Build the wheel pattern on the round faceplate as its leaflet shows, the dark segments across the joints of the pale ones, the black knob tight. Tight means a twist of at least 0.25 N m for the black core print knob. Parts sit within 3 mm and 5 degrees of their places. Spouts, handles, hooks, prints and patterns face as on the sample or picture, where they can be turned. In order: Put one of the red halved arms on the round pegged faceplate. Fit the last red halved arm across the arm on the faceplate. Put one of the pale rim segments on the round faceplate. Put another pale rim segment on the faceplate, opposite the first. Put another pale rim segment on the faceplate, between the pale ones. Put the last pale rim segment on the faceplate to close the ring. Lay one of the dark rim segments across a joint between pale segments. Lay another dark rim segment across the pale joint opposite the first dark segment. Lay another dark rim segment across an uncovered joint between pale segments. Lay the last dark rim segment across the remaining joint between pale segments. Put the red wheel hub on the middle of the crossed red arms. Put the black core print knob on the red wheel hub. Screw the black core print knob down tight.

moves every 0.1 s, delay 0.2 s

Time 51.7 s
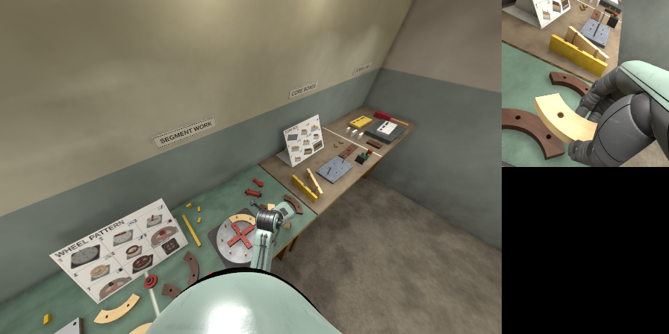C545 R535690351491597521582495557032t519530648i531581650m508581649r486552567e499668241 E491545

hold
hold
R500500500 B502500505
B504500513
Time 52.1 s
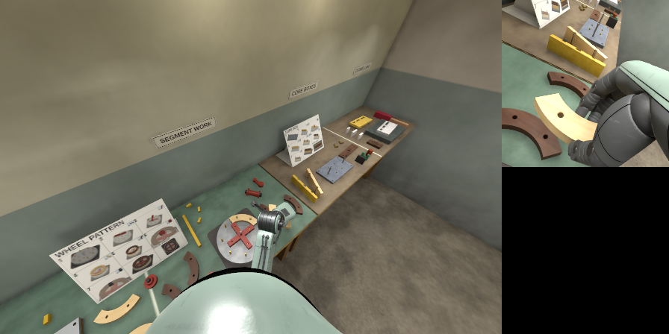C545 R535690351491597521582495557032t519530648i531581650m508581649r486552567e499668241 E491545

B507500522
R499500501 B510500529
B513500537
R499500501t505537486i497481494m499483493 B515501544
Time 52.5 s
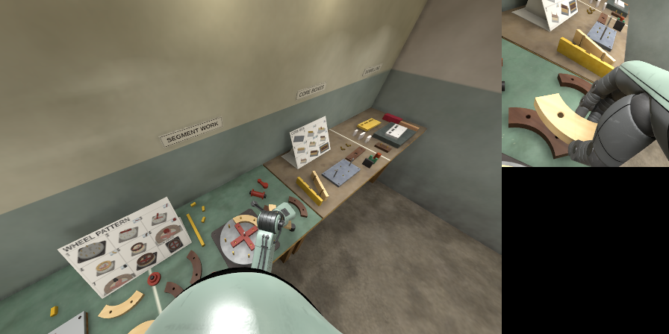C545 R535690351491597521582495557032t519530648i531581650m508581649r486552567e500668240 E491545

Rt504530490i498485495m500486495r500500499 B517501550
R499500500t504528491i498486496m500487495 B518501553
Ri499485496 B519501557
B521501561
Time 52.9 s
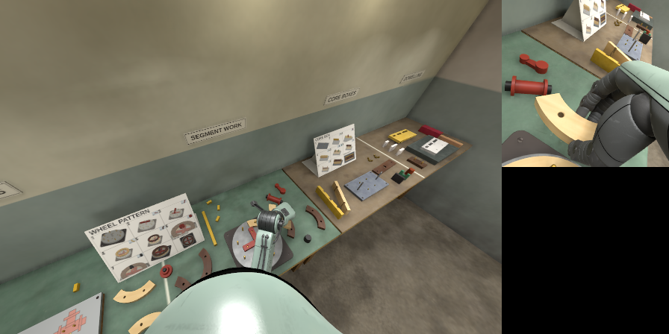C545 R535690351491597521582495557032t520530648i530581650m509581649r486552567e499668241 E491545

B522501564
B522501565
B522501565
B521501563
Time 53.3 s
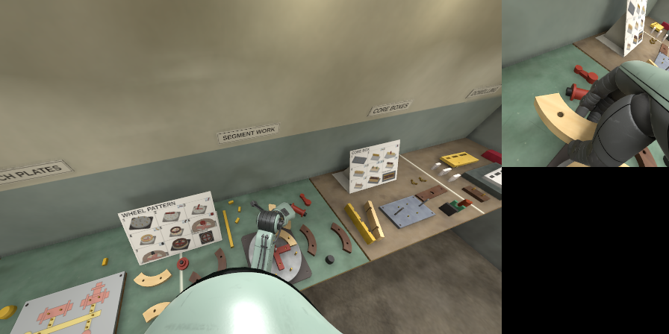C545 R535690351491597521582495557032t520530648i531581650m509581649r486552566e500668239 E491545

B520501561
B520501558
B518501554
B516501548
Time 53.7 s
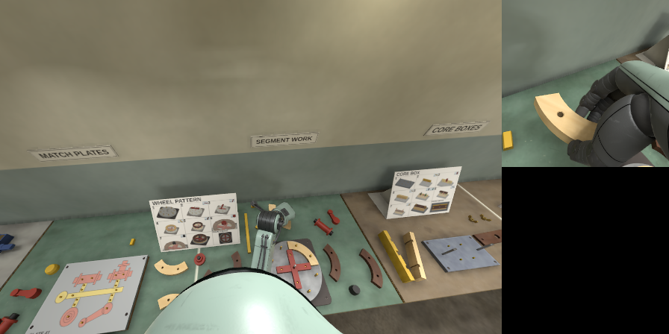C545 R535690351491597521582495557032t520530648i531581650m509581649r486552566e500668240 E491545

B514501541
B512501534
B509501527
B506501519
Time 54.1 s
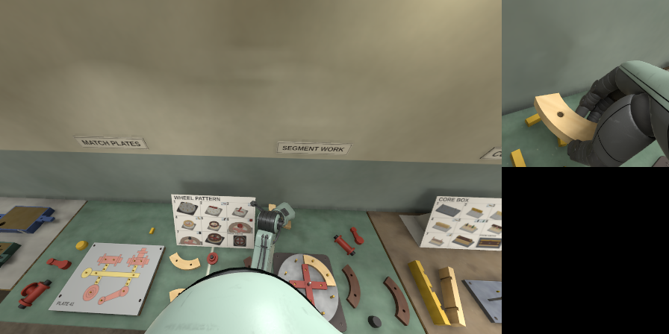C545 R535690351491597521582495557032t521530648i531581650m509581649r486552566e500668240 E491545

R501500499 B504500511
B500500504
B493500500
R501499499 B484500499
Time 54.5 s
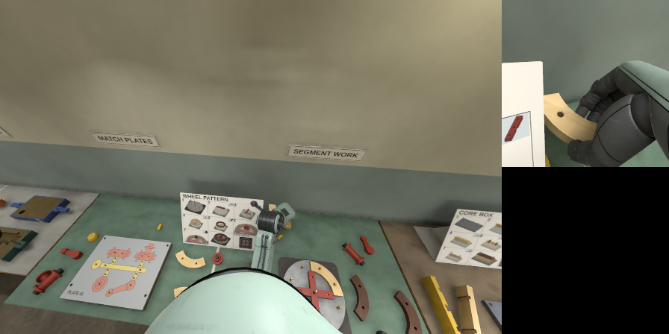C545 R535690351491597521582495557032t521530648i531581650m509581649r486552566e499668240 E491545

B475500500
B467500501
B460500501
B454500501
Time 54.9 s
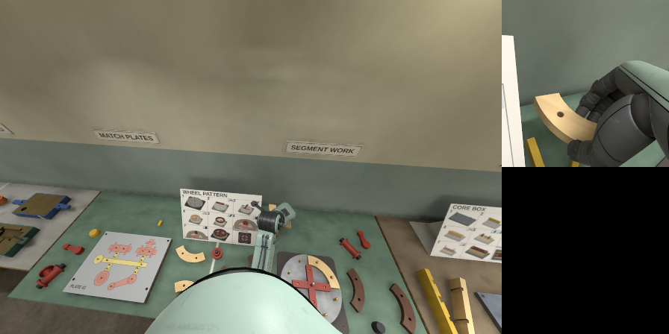C545 R535690351491597521582495557032t521530648i531581650m509581649r486552566e499668242 E491545

B448500500
B444500500
B442500499
B441500499
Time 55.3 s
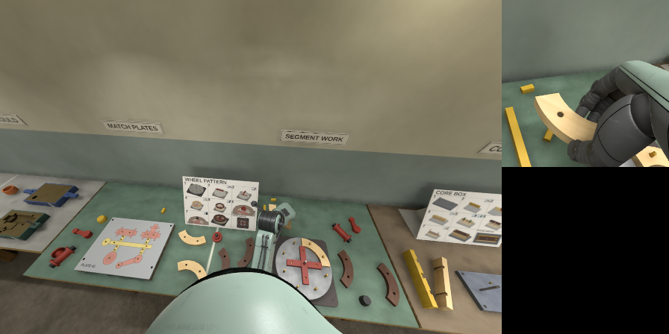C545 R535690351491597521582495557032t521530648i531581650m509581649r486552566e499668240 E491545

B441500499
B442500499
B445500499
B450500499
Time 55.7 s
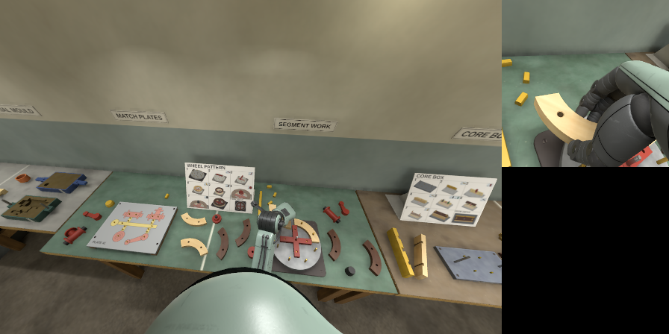C545 R535690351491597521582495557032t521530648i531581650m509581649r486552566e499668244 E491545

B456500499
B463500499
B470500500
B478500500
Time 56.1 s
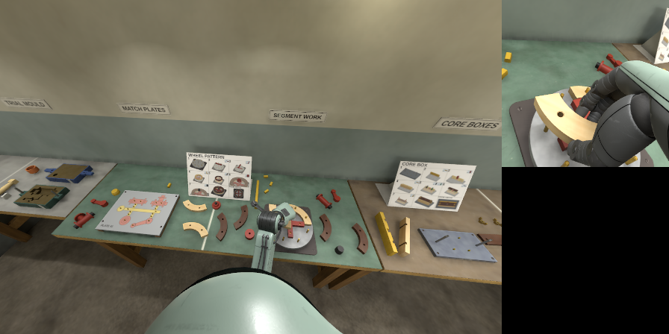C545 R535690351491597521582495557032t521530648i531581650m509581649r486552566e499669241 E491545

B487500500
hold
hold
hold
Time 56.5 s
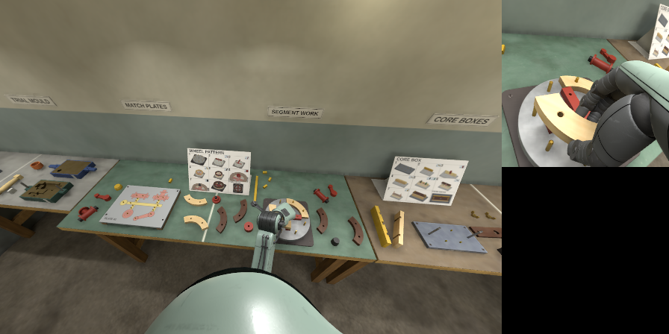C545 R535690351491597521582495557032t521530648i531581650m509581649r486552566e499669241 E491545

hold
hold
hold
hold
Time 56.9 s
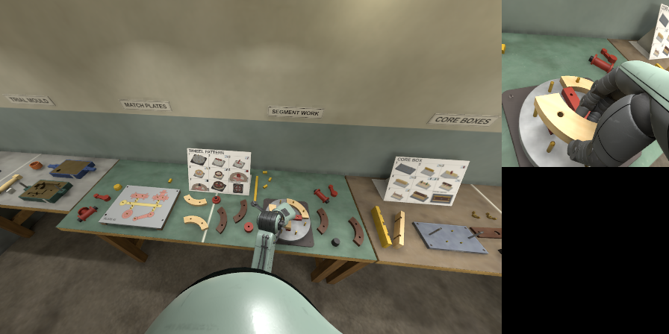C545 R535690351491597521582495557032t521530648i531581650m509581649r486552566e499668241 E491545

hold
R498508499500498500500
R497515496500496500500
R497518492500496501500
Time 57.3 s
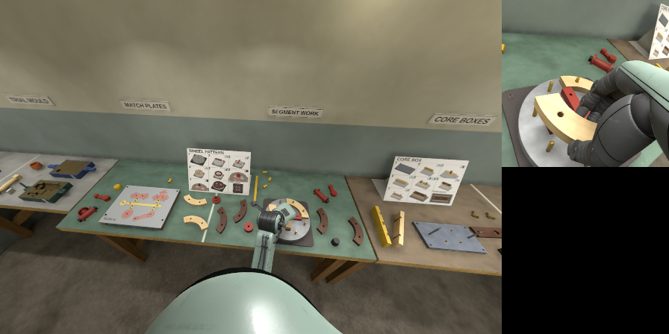C545 R535691351491597521581495558032t521530648i531581650m509581649r486552566e499668239 E491545

R498516491500496501500
R500510495
Rt502528492m499487496r500500501
R500500500
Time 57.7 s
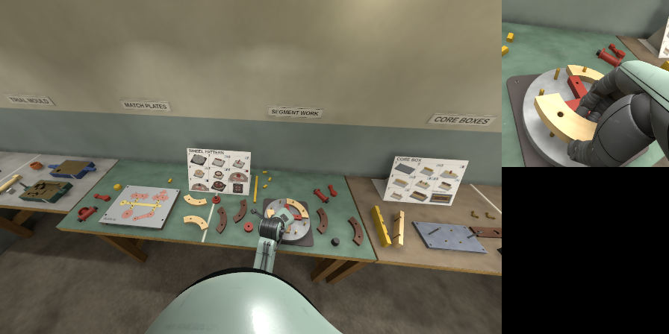C545 R534698348489597520578496562032t521530648i531581650m509581649r486552566e498668235 E491545

hold
R500500499
R500503499
R500507499
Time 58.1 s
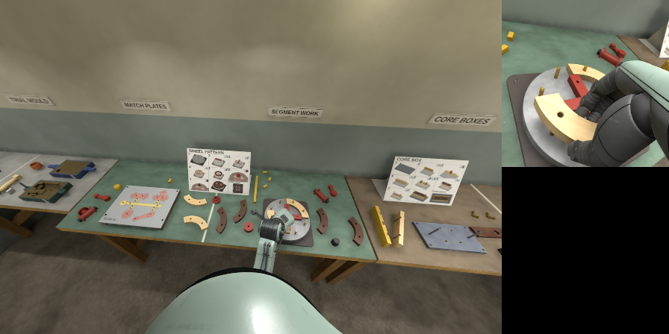C545 R534698348489597520578496562032t520530648i531581650m509581650r486552567e498668234 E491545

R500508499
R500507500
R500508500
R499509499
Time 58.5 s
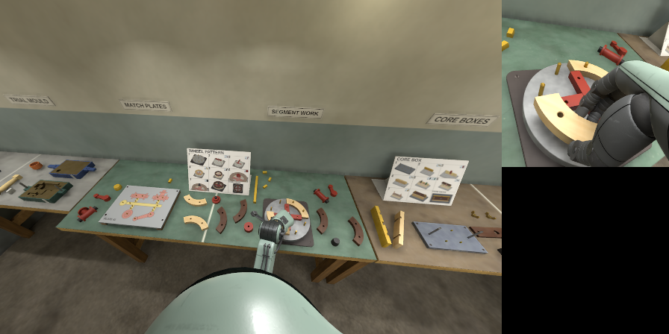C545 R534702348489597520578496562032t520530648i531581650m509581650r486552567e497668233 E491545

R499510499498500499500t503531490i498484495m499486495
R499510500497500498500t503534488i498482494m498484494
R499511500497500498500t504538486i497480494m498482493
R500513500t504540484i497479493m499481492
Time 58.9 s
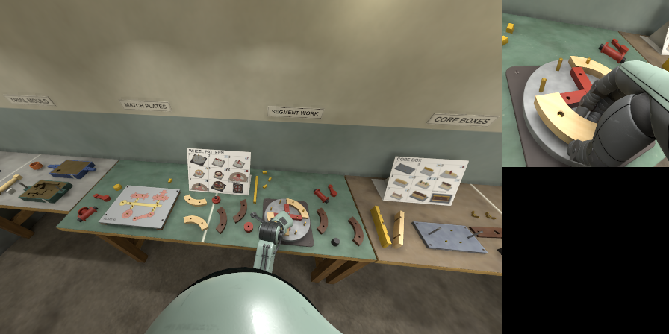C545 R534705348491598518578496562032t520530648i531581650m508581650r486552567e497668233 E491545

R500515499500500501500
R500516499501500502500
R500512499
R500508499
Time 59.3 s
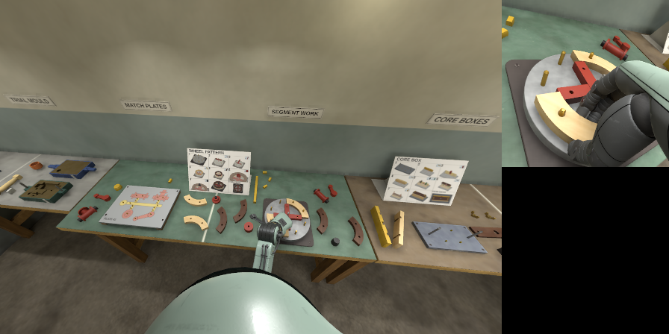C545 R534709348491598519578495562031t520531648i530581649m509581649r486552567e497668233 E491545

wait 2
R500506499t502521494i499489497m499490497
R500504499t500499500i500499500m500499500
R500502500i500501500m500501500
R500499500
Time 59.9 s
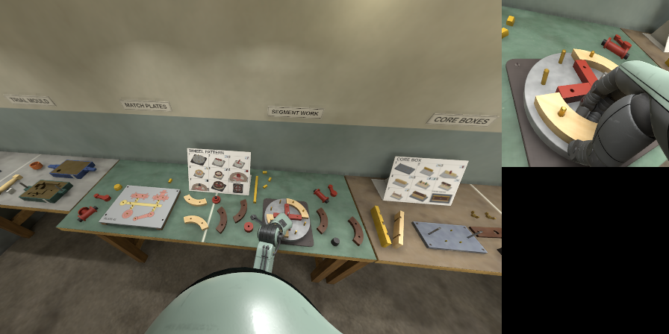C545 R534709348490598519578496562034t520529648i531582650m509582650r486552567e497668233 E491545

R500493499t500501500i500501500m500501500
R499485500t500500499i500501500m500501500
R495476501500499500500t500496500i500504500m500504500r500500501
R488472502499497499500t500492500i500509500m500508500r500498505
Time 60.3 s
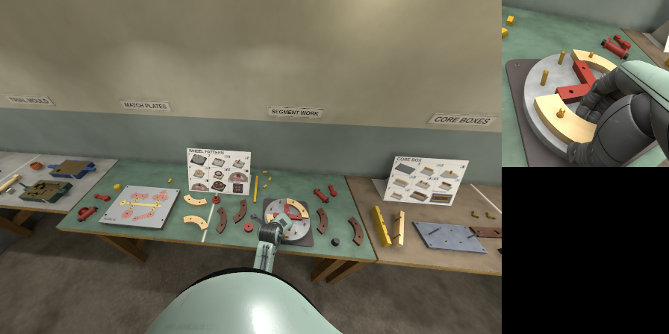C545 R534706348490598518578496562036t520528648i531583650m509583650r486552567e497668233 E491545

R472477504498496499500t499490501i500511500m499510500r500499506
R456486505497495499500r500499506
R449494506497495499500i500503500r500499506
R448498507497495499500t500499500r500499505
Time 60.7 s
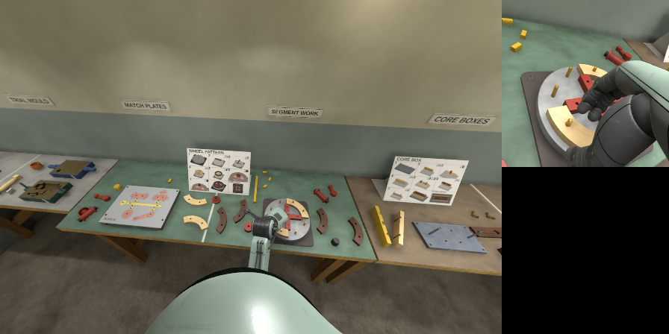C545 R522697349491598515575496567055t520519649i531594650m508593650r486551573e499668235 E491545

R448500507497494499500r500498505
R448501507498494499500
R448501507498494499500
R448500507497494499500
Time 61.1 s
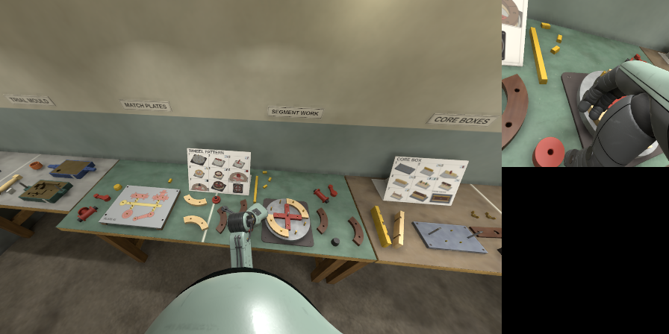C545 R499696352493599511569497572057t519518649i531594650m508594650r486548579e499668240 E491545

R448500506497494500500
R448501506498495500500
R449501507498495499500
R449500507498494499500
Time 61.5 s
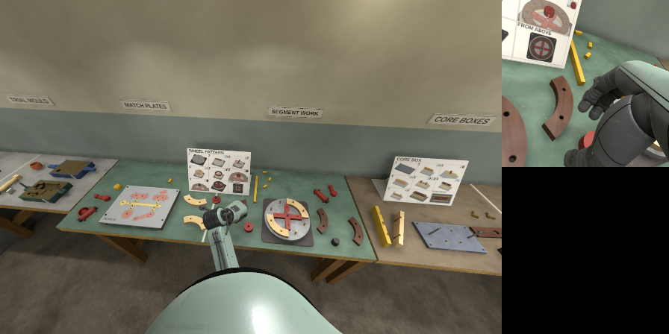C545 R476696355494600507563498578057t519518649i531594650m508594650r486548580e496668249 E491545

R448500507498494499500
R448500506497494499500
R449499506497495499500
R449501506498495499500
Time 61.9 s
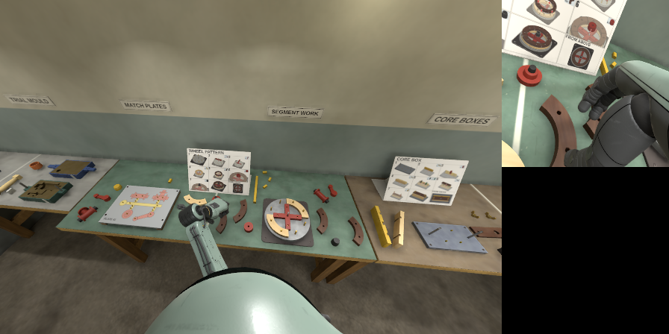C545 R453696358497600504556499583057t519518649i531594650m508594650r486548580e487666260 E491545

R451510506498494499500
R457519505498494499500
R474522504499496499500
R489521502500497500500
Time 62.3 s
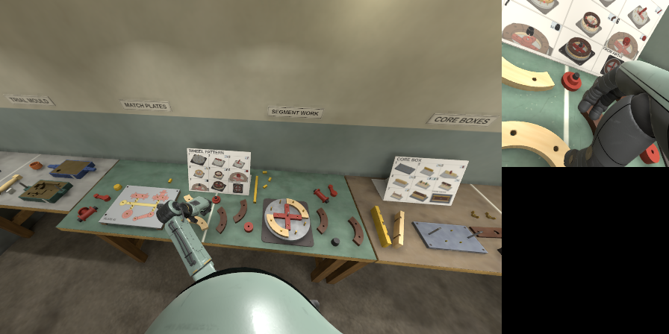C545 R430702360500600500548500588057t520518649i531594650m508594650r486548580e476662268 E491545

R498513500
hold
hold
hold
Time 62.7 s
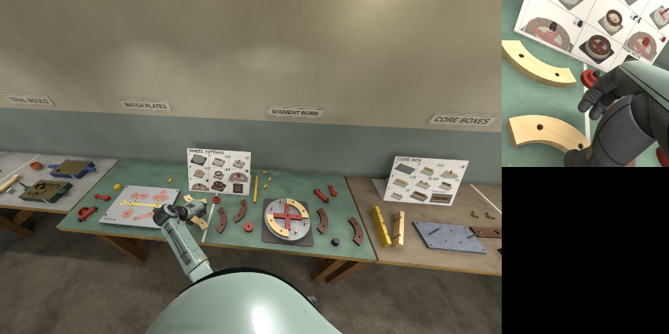C545 R429706361500600500547500588057t519518649i531594650m508594650r486548580e475662268 E491545

R500510502t500502500i500499500m500498500
R500520502500501500500t500505500i500495500m500495500
R501522502
R501520502t500505500i500496500m500495500
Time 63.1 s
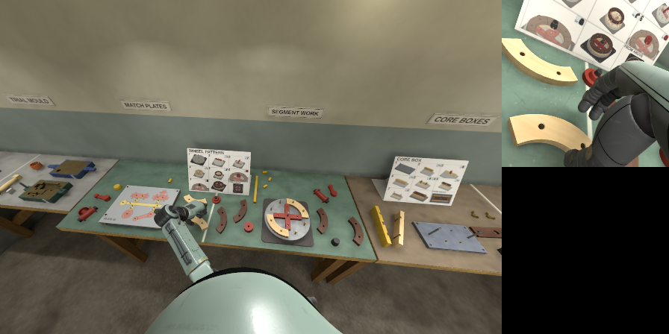C545 R429711361500600500547500588054t520520649i531593650m508592650r486548580e475662268 E491545

R501516502500500500500t500504500i500496500m500495500
R501511501t500504500i500496500m500495500
R500505501t500504500i500496500m500495500
R500502500t500504500i500496500m500495500
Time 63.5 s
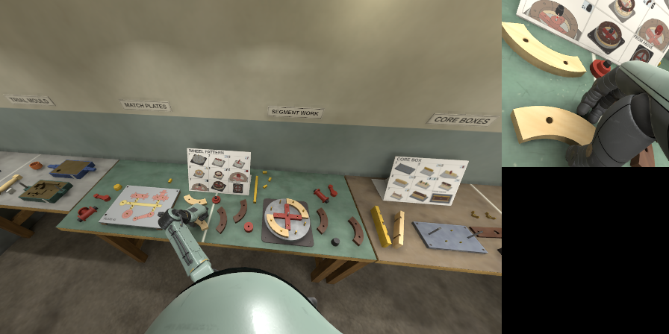C545 R429718362500600500547500588042t520525649i531587650m508586650r486548580e475662269 E491545

Rt500504500i500496500m500495500
Rt500504500i500496500m500495500
Rt500499500i500496500m501500500
Rt500499500i500496501
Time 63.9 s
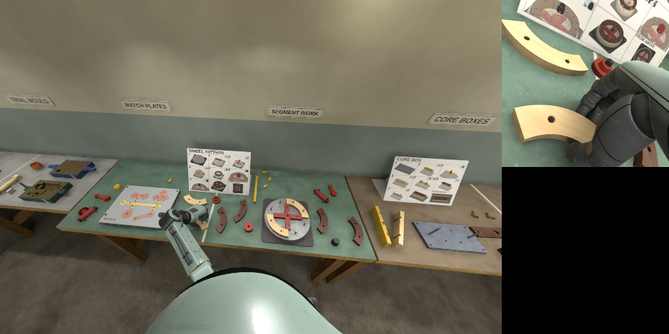C545 R429719362500600500547500588034t520528649i531582650m508581650r486548580e475662269 E491545

Rt500502499i500501500m500498499
Rt501519496i499494498m499491497r500500498
Rt503534489i498487495m499484494r500500496
R500496500t504543484i498480494m499479492
R501490500m499479491r500500496
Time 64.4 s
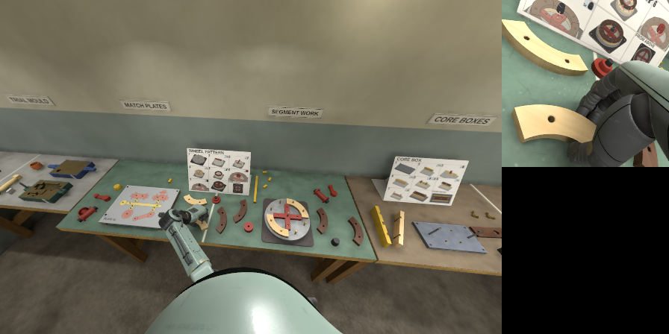C545 R429719362500600500547500588031t520530648i530580650m508580650r486548578e475662269 E491545

R501481500500498500500r500500497
R502472500500495500500i497480493r500500497
R509462502500492500500r500501497
R519458504500489500500
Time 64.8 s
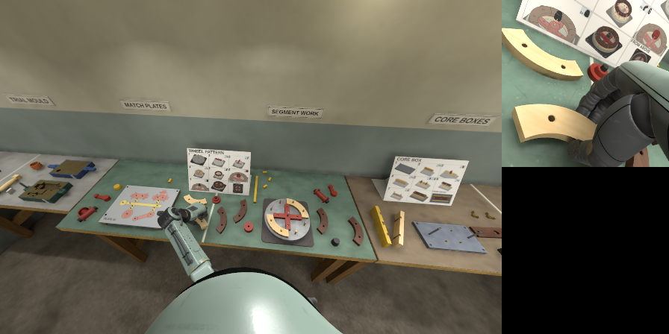C545 R430711362500600500544500590030t520531648i531580650m508580650r486548573e476662268 E491545

R532467507499487500500r500501497
R544480509499487500500
R550491510500488500500r500501497
R551497511501488500500
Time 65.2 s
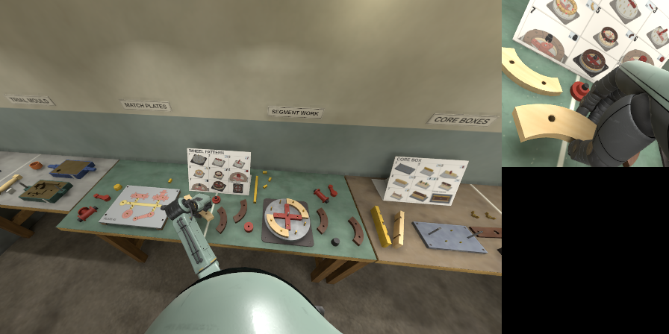C545 R443696365500600499527501596030t520531648i530580650m508580650r486549570e484664266 E491545

R551498511500488499500
R551498510500488499500r500502499
R551499510501488500500
R552499510500488500500
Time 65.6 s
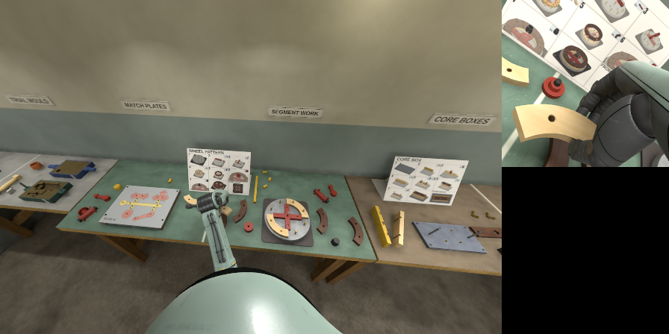C545 R466695369500600499508501600030t520531648i530580650m508580650r486551568e493666262 E491545

R552498511500488499500
R551498511501488499500
R551499510500488499500
R551498510500488499500
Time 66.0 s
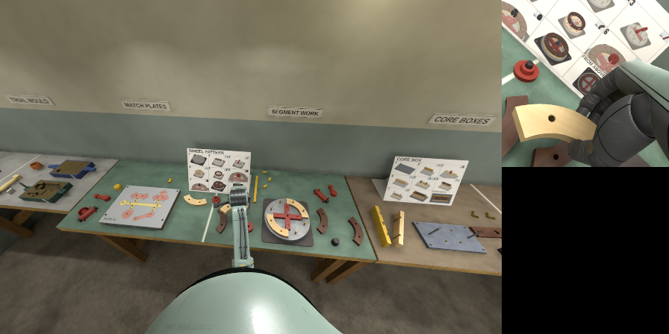C545 R489695374500600500489500599030t520531648i530580650m508580650r486552567e499666263 E491545

R551497511500488500500
R551499511500488500500
R551498511500488499500
R551498510500488499500
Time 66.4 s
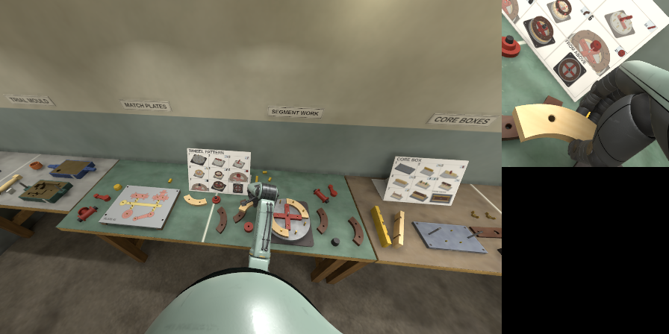C545 R515694379500600500468500595030t520531648i530580650m508580650r486552567e507663272 E491545

R551501510500488499500
R548505510500488500500
R535510507500490500500
R520513504500494499500
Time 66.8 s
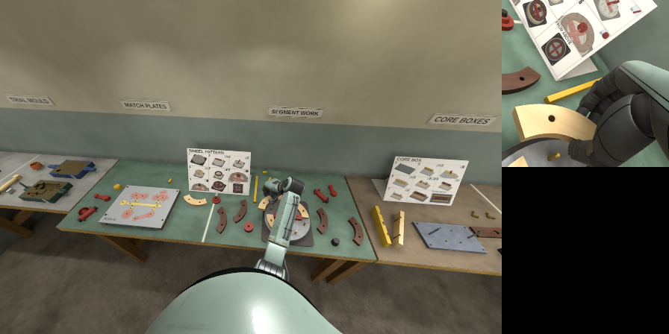C545 R534695383500600500453500588030t520531648i530580650m508580650r486552567e518658283 E491545

R507509501
hold
R499500499500500500500
hold
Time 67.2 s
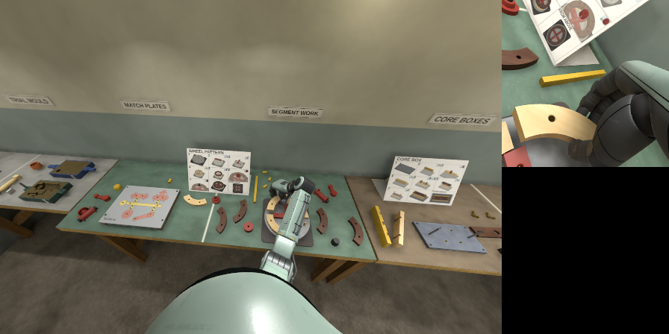C545 R540699384501600500448500585030t520531648i530580650m508580650r486552567e522656285 E491545

hold
R500503500500499500500
R500506500
R500507500501499501500
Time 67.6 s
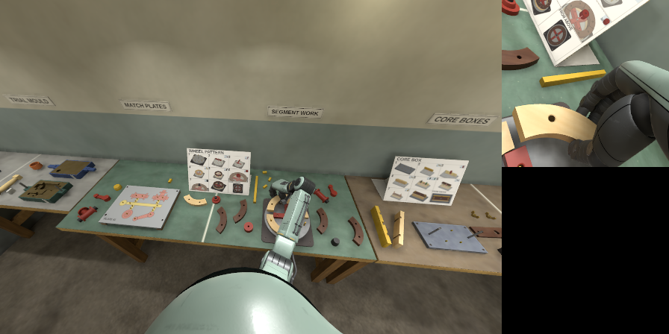C545 R539699384500600500447500585030t520531648i530580650m508580650r486552567e521656285 E491545

R500507500
R500509500
R499509500
R499511500499500501500
